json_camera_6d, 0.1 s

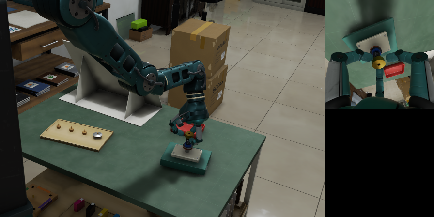R 88 99 1450, -16 76 63, -38 -63 67, 33, tips 0 -26 136, 21 12 136, -21 12 136. Base. Camera 871, 7 -88 -47
{"arm": {"position": [0.088, 0.099, 1.450], "rotation": [-0.909, 0.134, -0.394, -0.384, -0.633, 0.672], "gripper": 0.033, "thumb": [0.000, -0.026, 0.136], "index": [0.021, 0.012, 0.136], "middle": [-0.021, 0.012, 0.136]}, "base": [0.000, 0.000, 0.000]}

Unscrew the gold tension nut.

{"arm": {"position": [0.090, 0.098, 1.450], "rotation": [-0.995, -0.098, 0.022, 0.080, -0.643, 0.762], "gripper": 0.035, "thumb": [0.000, -0.025, 0.136], "index": [0.022, 0.013, 0.137], "middle": [-0.022, 0.012, 0.136]}, "base": [0.000, 0.000, 0.000]}
